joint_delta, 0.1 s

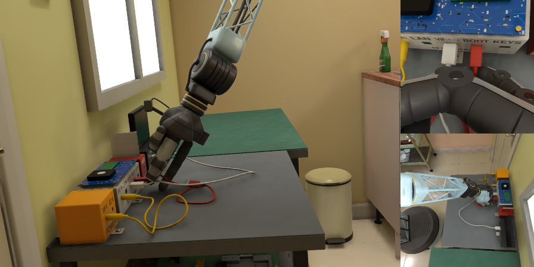R joints 37 75 35 89 -137 19 -153, 910 -162 847, 60 -1 -80, -26 -95 -19, 3, tips 0 -3 165, 30 -54 61, 0 23 178, -30 29 179. Torso joints 683. Camera 1006 782 1126, -22 -96 -20, -97 24 -10

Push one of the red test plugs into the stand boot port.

R480494478483502481517498t500500500i500501500m500498499r500501500
